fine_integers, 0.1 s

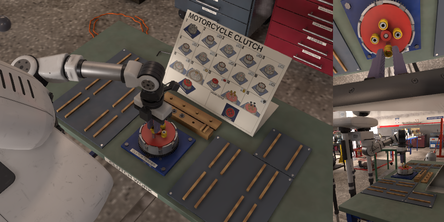R 574 -2 113, 0 0 -100, 0 -100 0, 17. Base. Camera 34 -474 1026, 51 40 -76, 62 -79 0
57447,-157,11250,31377,72,50,1682,0,0,0

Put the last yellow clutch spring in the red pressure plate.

57427,-58,10951,31377,70,53,0,-4,-13,0
